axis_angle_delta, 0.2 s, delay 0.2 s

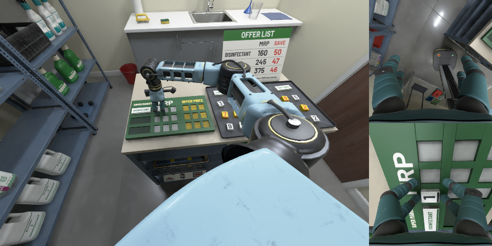R 538 -237 38, 0 0 -100, -83 56 0, 45, tips 19 -31 131, 19 31 131, -19 28 130, -19 -29 130. L 472 273 277, 0 0 -100, 0 -100 0, 112, tips 19 66 131, 19 -66 131, -19 -66 131, -19 66 131. Base. Head -40 54. Camera 110 -47 529, 44 -37 -81, -64 -77 0

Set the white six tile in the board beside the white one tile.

right position: 0.0 0.0 1.0; gripper: 4.6; thumb: 0.0 0.0 0.0; index: 0.0 0.1 0.0; middle: 0.0 0.3 0.1; ring: 0.0 -0.3 0.1
left position: 0.0 0.0 0.0
base: 0.0 0.0 0.0
